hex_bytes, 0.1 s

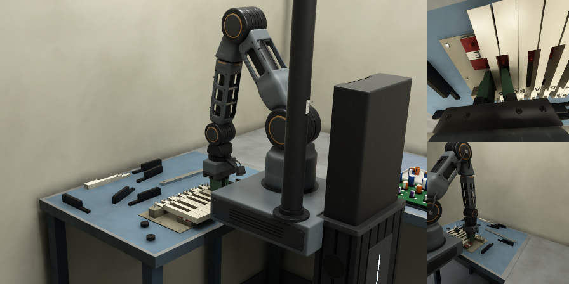R 30 696 1709, 0 100 1, -67 0 -74, 17. Base. Camera 735, 1 30 95, 100 -2 0

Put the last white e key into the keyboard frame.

7ED80079F80180081BB6D800800800
